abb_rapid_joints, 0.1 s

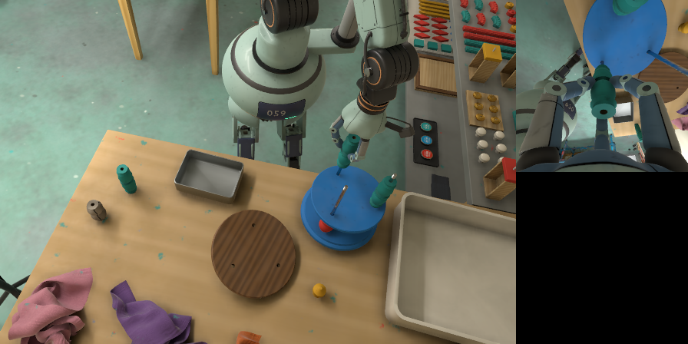R joints -16 5 123 -3 45 82, 352 97 246, 0 -1 -100, 44 -90 0, 26, tips 0 -20 146, 18 11 146, -19 11 146. Torso joints 291. Base. Camera 828 -226 962, -51 12 -85, 13 99 6
MoveAbsJ [-15.5,5.4,123.1,-3.0,45.2,81.6], vmax, fine, tool0;
g_MoveTo 26.0;
Set_thumb [0.0,-19.8,146.2];
Set_index [18.3,10.7,146.0];
Set_middle [-19.0,11.0,146.1];
Set_torso [290.7];
Set_base [0.0,0.0,0.0];

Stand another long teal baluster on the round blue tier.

MoveAbsJ [-15.4,8.5,125.0,-3.2,40.1,81.9], vmax, fine, tool0;
g_MoveTo 11.5;
Set_thumb [0.0,-10.6,142.3];
Set_index [5.9,4.4,140.1];
Set_middle [-5.5,3.3,139.6];
